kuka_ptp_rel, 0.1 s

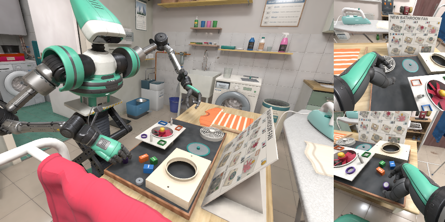R joints -20 49 14 129 66 -50 29, 405 -225 70, 0 57 -82, 100 0 0, 29, tips 15 16 124, 15 77 126, 6 43 74, -9 41 66, -21 39 60. L joints -22 126 6 118 15 -2 149, 525 217 176, 11 -63 -77, -98 -17 0, 18, tips 15 -24 125, 15 -70 126, 7 -43 74, -10 -40 66, -21 -39 60. Torso joints 235. Base. Camera 813 -636 498, -43 82 -38, 87 48 5

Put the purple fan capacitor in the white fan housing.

R: PTP_REL {A1 0.25, A2 -0.48, A3 -1.49, A4 -0.83, A5 -0.88, A6 0.98, A7 -0.49}
R: GRIP(21.6)
R: SET_thumb({thumb_x 0.0, thumb_y 5.0, thumb_z 0.0})
R: SET_index({index_x 0.0, index_y -6.0, index_z 0.0})
L: GRIP(17.7)
